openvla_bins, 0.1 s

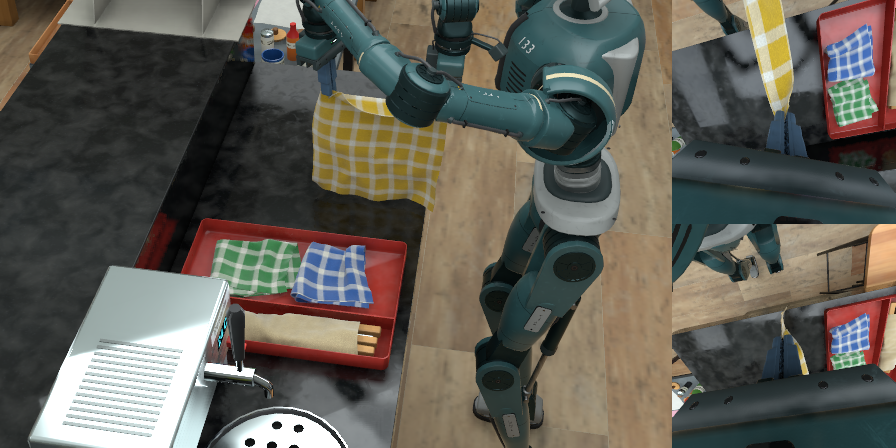R 207 -227 1870, -2 74 67, -15 66 -74, 3. L -14 -258 1887, 9 75 65, -58 57 -58, 3. Base. Camera 1359, 1 -74 -67

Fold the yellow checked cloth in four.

128 127 130 128 128 128 9 128 127 130 128 128 128 9 128 128 128
